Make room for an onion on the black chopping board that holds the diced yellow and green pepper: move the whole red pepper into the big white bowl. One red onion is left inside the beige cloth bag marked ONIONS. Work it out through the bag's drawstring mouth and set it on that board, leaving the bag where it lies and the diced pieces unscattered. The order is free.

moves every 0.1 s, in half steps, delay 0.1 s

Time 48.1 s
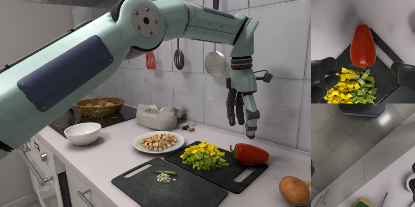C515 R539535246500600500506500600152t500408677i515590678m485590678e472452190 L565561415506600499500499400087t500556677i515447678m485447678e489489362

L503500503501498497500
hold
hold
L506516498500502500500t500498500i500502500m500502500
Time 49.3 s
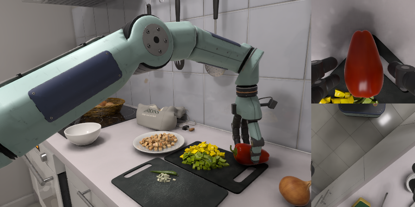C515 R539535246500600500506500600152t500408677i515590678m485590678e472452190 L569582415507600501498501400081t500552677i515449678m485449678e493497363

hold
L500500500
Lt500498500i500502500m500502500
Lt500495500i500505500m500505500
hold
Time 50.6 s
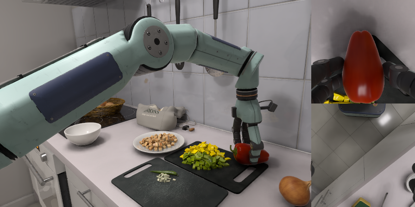C515 R539535246500600500506500600152t500408677i515590678m485590678e472452190 L570583415507600501499501400058t500541677i515461679m485460679e493498364

Lt500498499i500501499m500501499
Lt500494499i500503499m500504499
Lt500489498i500505498m500507498
Lt500488498i500507499m500509499
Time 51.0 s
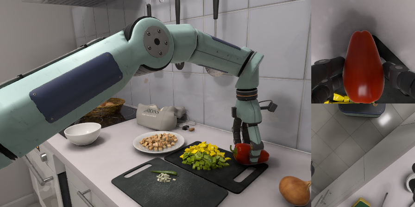C515 R539535246500600500506500600152t500408677i515590678m485590678e472452190 L570583415507600501499501400056t500540677i515463678m485461678e493498364

Li500508499
Lm500509499
hold
hold
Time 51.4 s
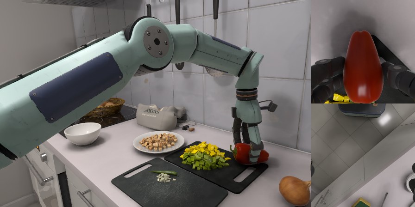C515 R539535246500600500506500600152t500408677i515590678m485590678e472452190 L570583415507600501499501400053t500538676i515464678m485462678e493498364

hold
hold
hold
hold
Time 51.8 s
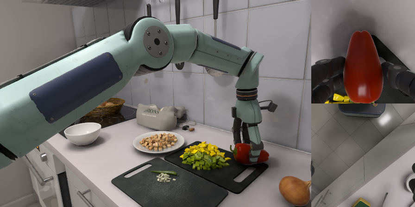C515 R539535246500600500506500600152t500408677i515590678m485590678e472452190 L570583415507600501499501400052t500538676i515464678m485462678e493498364

hold
hold
L497482497
L493464494
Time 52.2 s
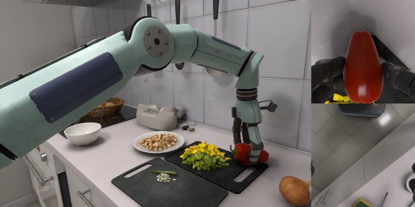C515 R539535246500600500506500600152t500408677i515590678m485590678e472452190 L570583415507600500499501400052t500538676i515464678m485462678e493498364

L486438492
L474422493e471450498
L451420502498496501500
L429430515498490501500
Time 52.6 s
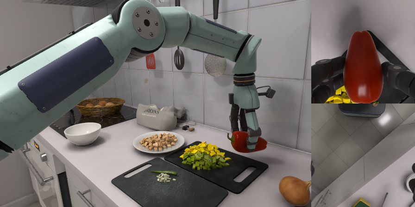C515 R539535246500600500506500600152t500408677i515590678m485590678e472452190 L566570413507600501499501400052t500538676i515465678m485462678e489490362

L410456527499488503500
L400480535499486503500
L398496540499486503500
L397498544499486503500
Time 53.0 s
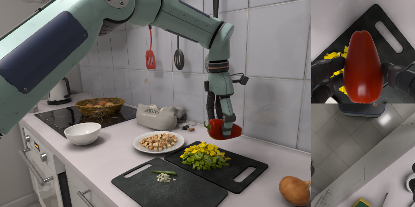C515 R539535246500600500506500600152t500408677i515590678m485590678e472452190 L546562419506600501508500400052t500538676i515465678m485462678e476477363

L398500542499484503500
L398500540499484503500
L398500540499484503500
L398498542498486501500
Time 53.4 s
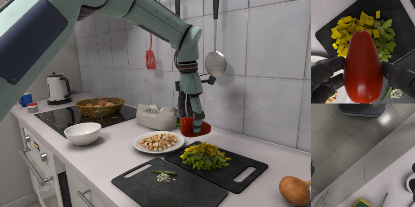C515 R539535246500600500506500600152t500408677i515590678m485590678e472452190 L524563428505600501519500402052t500538676i515465678m485462678e464469364

L398498542500486500500
L398500542501484502500
L398500540499484503500
L398500542499486503500
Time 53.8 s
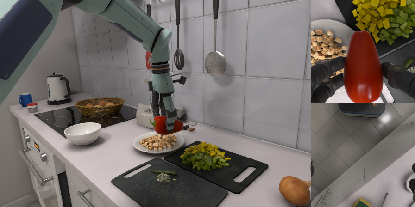C515 R539535246500600500506500600152t500408677i515590678m485590678e472452190 L503563436505600501530500405052t500538676i515465678m485462678e455465365

L398500542499484503500
L398498542499484503500
L398498542501484502500e465500514
L398500542501486502500
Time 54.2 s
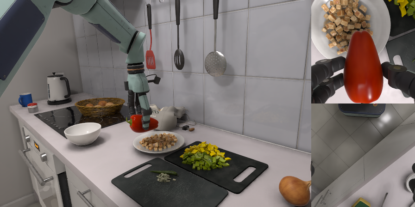C515 R539535246500600500506500600152t500408677i515590678m485590678e472452190 L481563445503600500541499409052t500538676i515465678m485462678e448464366

L398500540499486503500
L400500541499484503500
L398500542501484502500
L398498542501486502500
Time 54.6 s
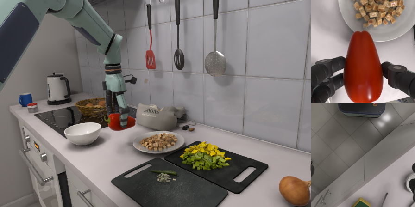C515 R539535246500600500506500600152t500408677i515590678m485590678e472452190 L459563454502600500551499414052t500538676i515465678m485462678e442466370

L396500541501486502500
L398500542501484502500
L398500542501484502500
L400500541501486502500
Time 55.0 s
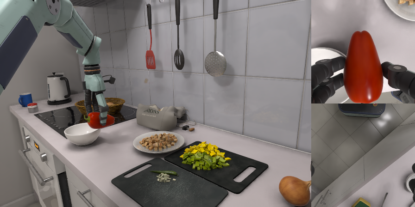C515 R539535246500600500506500600152t500408677i515590678m485590678e472452190 L437563462501600500560500420052t500538676i515465678m485462678e437470375

L407500536501486502500
L418500532500488500500
L439500524500492500500
L459500516501494502500
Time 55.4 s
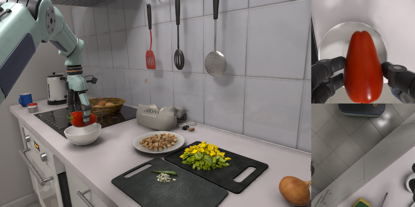C515 R539535246500600500506500600152t500408677i515590678m485590678e472452190 L418563470500600500567500426052t500538676i515465678m485462678e430478382

L482498509
hold
hold
hold
hold
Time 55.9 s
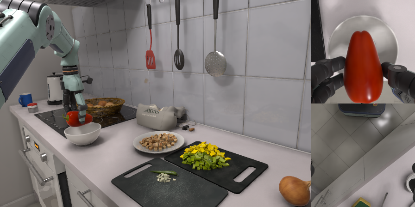C515 R539535246500600500506500600152t500408677i515590678m485590678e472452190 L415563471500600500569500427052t500538676i515465678m485462678e428481384

L502514499
L504534500
L509554501
L511560502
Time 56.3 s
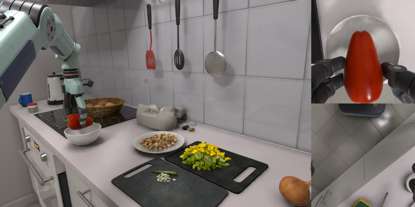C515 R539535246500600500506500600152t500408677i515590678m485590678e472452190 L415568471500600500569501427052t500538676i515465678m485462678e429482385

L509554501
L506538500
L503518501
L500506500
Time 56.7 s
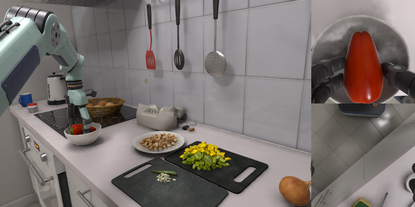C515 R539535246500600500506500600152t500408677i515590678m485590678e472452190 L417579472500600500569500427052t500538676i515465678m485462678e430485387

hold
hold
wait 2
L500500500
L500504500
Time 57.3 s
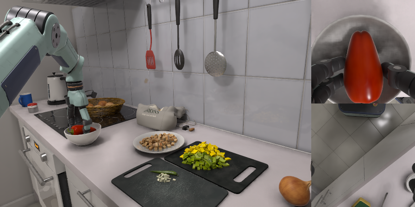C515 R539535246500600500506500600152t500408677i515590678m485590678e472452190 L417579472500600500569501427052t500538676i515465678m485462678e430485387

L500506500
L499508498499500498500
L499506498
L500506500
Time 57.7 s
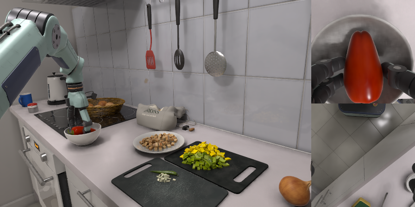C515 R539535246500600500506500600152t500408677i515590678m485590678e472452190 L417581472500600500569500427052t500538676i515465678m485462678e430486387

L502504499
hold
hold
L500500500
hold
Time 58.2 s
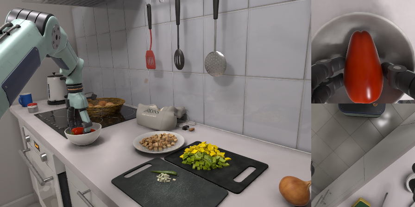C515 R539535246500600500506500600152t500408677i515590678m485590678e472452190 L417581472500600500569500427052t500538676i515465678m485462678e430486388

Lt500495499i500503499m500504499
Lt500499500i500500501m500501500
Lt500501500i500499500m500499500
Li500499500m500499500
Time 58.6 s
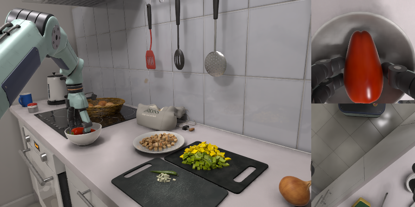C515 R539535246500600500506500600152t500408677i515590678m485590678e472452190 L417582472501600500569500427054t500539677i515464678m485462678e429486388

L500500500t500501500m500499500
Lt500501500i500499500m500499500
Lt500503500i500496500m500496500
Li500497500
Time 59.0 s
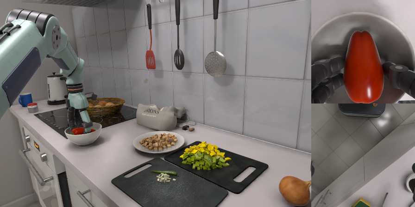C515 R539535246500600500506500600152t500408677i515590678m485590678e472452190 L417582472500600500569500427058t500542677i515462678m485460679e430486388

Lt500502500m500495500
hold
Lt500500499
hold
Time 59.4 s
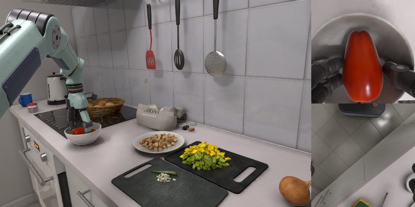C515 R539535246500600500506500600152t500408677i515590678m485590678e472452190 L417582472500600500569500427062t500543677i515460678m485458678e430486388

L500488500
L500472500m500497499
L502448499t500500501m500499500
L504426500i500499500m500502500
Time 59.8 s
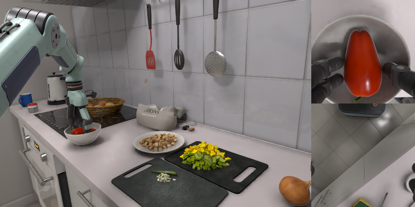C515 R539535246500600500506500600152t500408677i515590678m485590678e472452190 L417578472500600500569500427063t500543676i515460678m485455678e430485387

L526422505506500498500t500498501i500504500m500504500
L562440510512498493500t500495500i500505500m500507500e507462474
L591464514516498487500t500495500i500505500m500505500e514462471
L605486517520498486500t500495500i500505500m500505500
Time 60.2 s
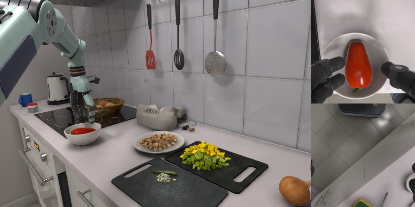C515 R539535246500600500506500600152t500408677i515590678m485590678e472452190 L426564474504600506569502428056t500540677i515463678m485460678e430479383

L608498518522498485500t500495500m500505500
L610500517524498484500m500505500
L608498518524498484500t500495499i500504499m500504499
L609500520524498484500t500499500i500501500m500501500
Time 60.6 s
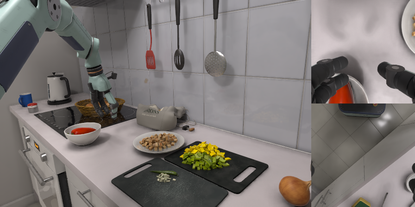C515 R539535246500600500506500600152t500408677i515590678m485590678e472452190 L449563478514596522571506430046t500535677i515467678m485465678e436473378

L609502520524498484500m500501500
L611502519524498484500i500499500
L609504520524498484500t500501500
L606510523522498485500
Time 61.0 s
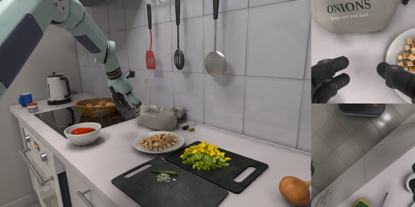C515 R539535246500600500506500600152t500408677i515590678m485590678e472452190 L472563483524589538573510432044t500534677i515468678m485466678e441470375

L593526530518498486500
L572546536513500490500
L548550535
L525542527504500499500
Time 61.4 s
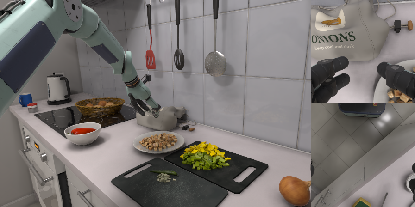C515 R539535246500600500506500600152t500408677i515590678m485590678e472452190 L490569490530583548574511434045t500534677i515467678m485467678e447475377

L508526516
L500512506
hold
hold
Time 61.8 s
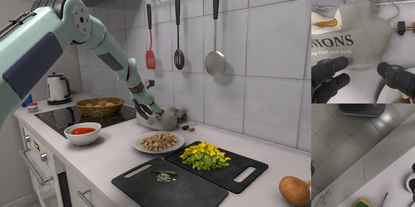C515 R539535246500600500506500600152t500408677i515590678m485590678e472452190 L493574493530582549574512434045t500534677i515467678m485467678e449481381

L507514506
L511528513
L516540519
L515542522
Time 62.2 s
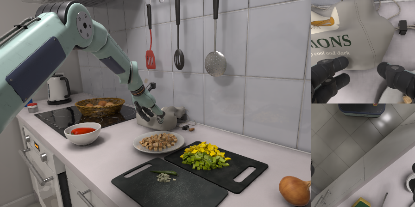C515 R539535246500600500506500600152t500408677i515590678m485590678e472452190 L494578495530582549574512434045t500534677i515467678m485467678e450484383

L514540520
L512534519
L511530517
L510526515
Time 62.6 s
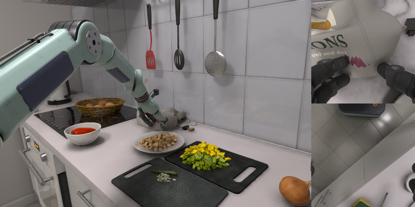C515 R539535246500600500506500600152t500408677i515590678m485590678e472452190 L497586500530582549574512434045t500534676i515467678m485467678e453493387

L506516510
hold
hold
Lt500499500i500501500m500502500
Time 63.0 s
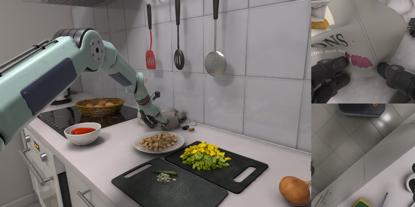C515 R539535246500600500506500600152t500408677i515590678m485590678e472452190 L498589501530582549574512434045t500534676i515467678m485467678e454497389

Lt500496500i500504500m500505500
hold
Lt500496500i500504500m500505500
Lt500495500i500505500m500505500
L503504497m500505500
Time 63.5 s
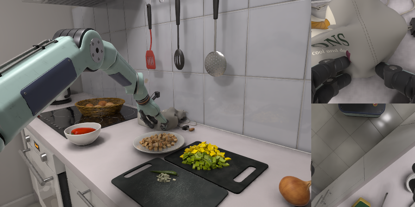C515 R539535246500600500506500600152t500408677i515590678m485590678e472452190 L498588502530582549574512434039t500531676i515470678m485469678e454497389

Lt500495500i500505500m500506500
Lt500495500i500505500
Lt500495500i500505500m500506499
Lt500495500i500505500m500507499
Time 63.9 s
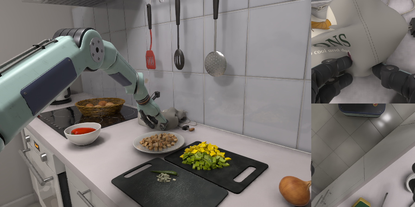C515 R539535246500600500506500600152t500408677i515590678m485590678e472452190 L498588502530582549574513434030t500526677i515474678m485472679e454497389

Lt500495500i500506500
Lt500495500i500506500m500506500
Lt500495500i500501500m500506500
Lt500494500
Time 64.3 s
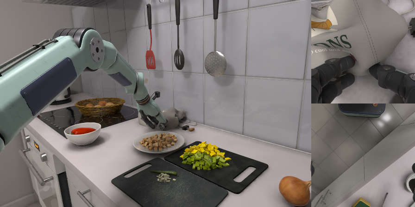C515 R539535246500600500506500600152t500408677i515590678m485590678e472452190 L498588501530582549574513434022t500521677i515478679m485475679e454497389

Lt500494499i500499499m500507499
Lt500494499m500507499
Lt500494499
Lt500495500m500507500
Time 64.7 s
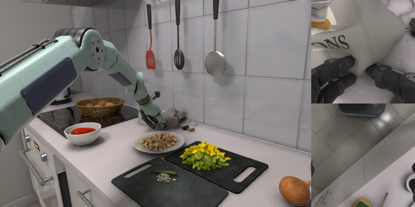C515 R539535246500600500506500600152t500408677i515590678m485590678e472452190 L498588501530582549574513434015t500515677i515477678m485478679e454497389

Lt500495500
Lt500495500m500507499
Lt500494500m500508499
Lt500494500m500508499
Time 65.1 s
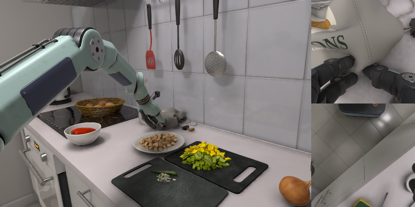C515 R539535246500600500506500600152t500408677i515590678m485590678e472452190 L498588502530582549574513434009t500510677i515477678m485481679e454497388

Lt500494499m500508499
Lt500496499m500508499
Lm500509499
hold
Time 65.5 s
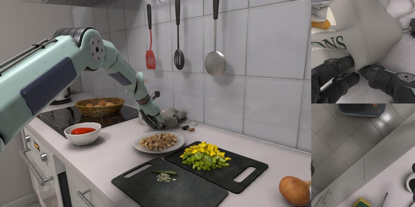C515 R539535246500600500506500600152t500408677i515590678m485590678e472452190 L498588502530582550574513434003t500506677i515477678m485483680e454497388

Lm500509498
Lm500510498
hold
Lm500509499
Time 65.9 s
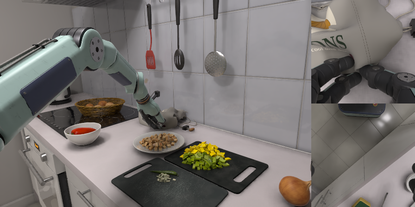C515 R539535246500600500506500600152t500408677i515590678m485590678e472452190 L498588502530582550574513434001t500505677i515477678m485488680e454497388

Lm500509499
Lm500504498
Lt500488494i500509497m500512494
Lt500478488i500517494m500520490
Lt500473483i500523491m500525487
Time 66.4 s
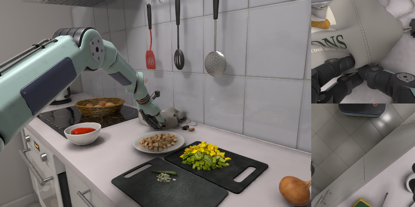C515 R539535246500600500506500600152t500408677i515590678m485590678e472452190 L498588502530582550574513434000t500501675i515480677m485492678e454497388

Li500519493
hold
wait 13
L495494498
L487476499496500500500
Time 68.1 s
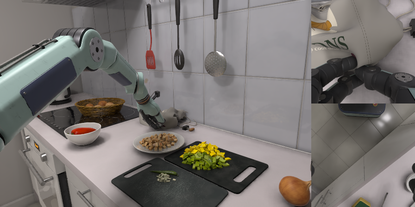C515 R539535246500600500506500600152t500408677i515590678m485590678e472452190 L498588502530582549574513434000t500499674i515483676m485493678e454497389

L480456504t500480487i500516494m500521490
L474444504498500501500t500485491i500512496m500517492
L471444503497500503500t500490495i500507498m500512495
L469446503t500492496i500505498m500511495
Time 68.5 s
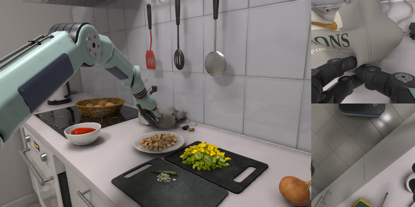C515 R539535246500600500506500600152t500408677i515590678m485590678e472452190 L494581502530583548574511434000t500499674i515483676m485493678e452494387

L468448502496500501500
L463446499494500502500i500506498
L460444496495500504500t500489494i500508497m500514494
L457448493495500504500t500486492i500510496m500516493
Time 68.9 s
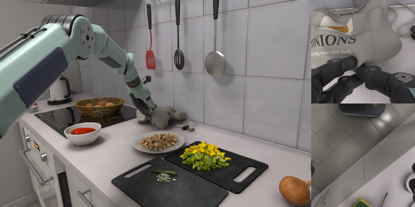C515 R539535246500600500506500600152t500408677i515590678m485590678e472452190 L487569502528584545574511434000t500499674i515482677m485493678e449489386

L454448492494500502500t500483490i500513495m500518491e472478494
L452448493494500502500t500481488i500515494m500520490
L452448493495500504500t500478486i500517493m500522489
L456452491495500504500t500477485i500518492m500523488
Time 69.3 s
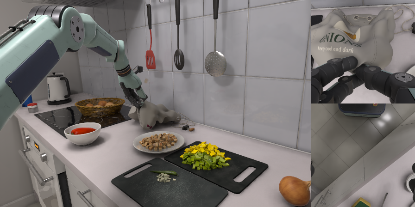C515 R539535246500600500506500600152t500408677i515590678m485590678e472452190 L477558501526587543574510433000t500499674i515483676m485493678e444484384

L463458493494500502500
L470468495496500501500
L484486498
Li500518493
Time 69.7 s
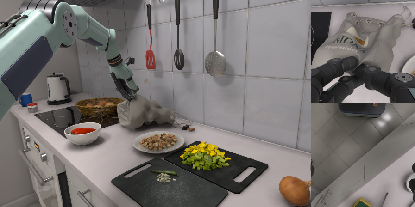C515 R539535246500600500506500600152t500408677i515590678m485590678e472452190 L469550499525588540574510433000t500499674i515483676m485494678e441482383

hold
hold
hold
hold
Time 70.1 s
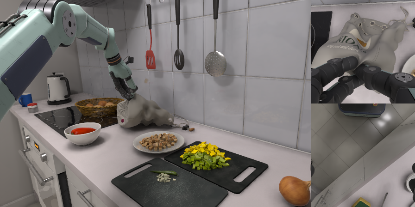C515 R539535246500600500506500600152t500408677i515590678m485590678e472452190 L469549499525588540574510433000t500499674i515483676m485494678e441482383

hold
hold
hold
hold
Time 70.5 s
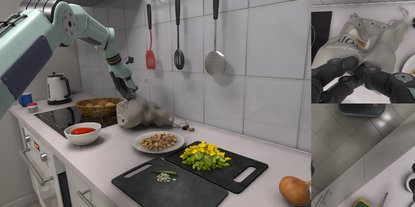C515 R539535246500600500506500600152t500408677i515590678m485590678e472452190 L469549499525588540574509433000t500499674i515483676m485494678e441482383

hold
hold
hold
hold
